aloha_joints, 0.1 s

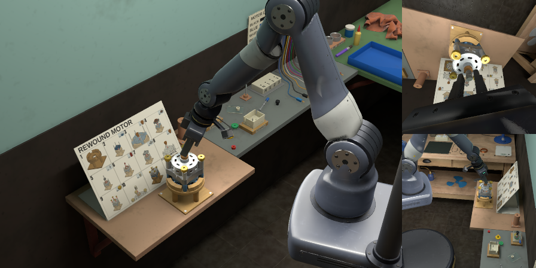R joints 10 36 105 18 19 -31, 513 -61 187, 37 3 -93, -8 100 0, 24. Torso joints 495. Base. Camera 54 1064 1189, 27 -74 -62, -94 -34 -1
[0.183, 0.621, 1.838, 0.310, 0.329, -0.537, 0.22, 0.495, 0.000, 0.000, 0.000]

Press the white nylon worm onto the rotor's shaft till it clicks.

[0.183, 0.620, 1.837, 0.308, 0.330, -0.536, 0.22, 0.495, 0.000, 0.000, 0.000]
